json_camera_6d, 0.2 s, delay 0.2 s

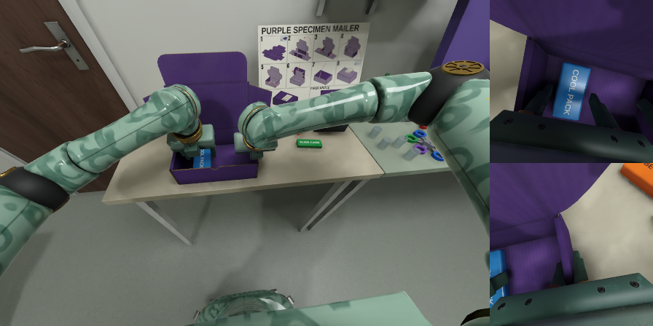R 24 -40 535, -4 16 99, 99 -8 6, 9. L -137 -27 509, -2 38 93, 99 -10 6, 70. Base. Head -7 52. Camera 420, 0 -61 -79
{"right": {"position": [0.024, -0.040, 0.535], "rotation": [-0.093, -0.983, 0.159, 0.995, -0.085, 0.056], "gripper": 0.009}, "left": {"position": [-0.137, -0.027, 0.509], "rotation": [-0.116, -0.920, 0.374, 0.993, -0.100, 0.060], "gripper": 0.070}, "base": [0.000, 0.000, 0.000], "head": [-0.120, 0.908]}

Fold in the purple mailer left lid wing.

{"right": {"position": [0.024, -0.041, 0.534], "rotation": [-0.093, -0.984, 0.154, 0.995, -0.086, 0.054], "gripper": 0.007}, "left": {"position": [-0.154, -0.057, 0.444], "rotation": [-0.061, -0.951, 0.304, 0.998, -0.059, 0.019], "gripper": 0.070}, "base": [0.000, 0.000, 0.000], "head": [-0.119, 0.908]}
